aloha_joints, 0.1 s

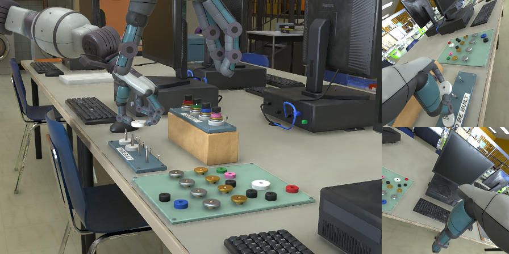R joints 83 90 -39 129 75 -72 41, 585 -420 342, 0 0 -100, 100 0 0, 119, tips 21 -14 152, 30 130 154, 6 130 155. L joints 78 75 -66 126 56 -46 25, 608 276 90, 3 -1 -100, -85 52 -3, 23, tips 24 -28 133, 25 -87 135, 9 -55 79. Torso joints 406. Base. Camera 459 -1159 428, 19 95 -23, 98 -20 1
[1.366, 1.314, -1.157, 2.191, 0.985, -0.803, 0.437, 0.19, 0.024, -0.028, 0.133, 0.025, -0.087, 0.135, 0.009, -0.055, 0.079, 1.443, 1.570, -0.684, 2.248, 1.308, -1.260, 0.720, 1.00, 0.021, -0.014, 0.152, 0.030, 0.130, 0.154, 0.006, 0.130, 0.155, 0.406, 0.000, 0.000, 0.000]

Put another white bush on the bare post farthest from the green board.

[1.348, 1.309, -1.162, 2.180, 0.964, -0.787, 0.441, 0.06, 0.025, -0.032, 0.133, 0.025, -0.084, 0.134, 0.009, -0.055, 0.079, 1.443, 1.569, -0.684, 2.248, 1.308, -1.261, 0.720, 1.00, 0.021, -0.014, 0.152, 0.030, 0.130, 0.154, 0.006, 0.130, 0.155, 0.406, 0.000, 0.000, 0.000]
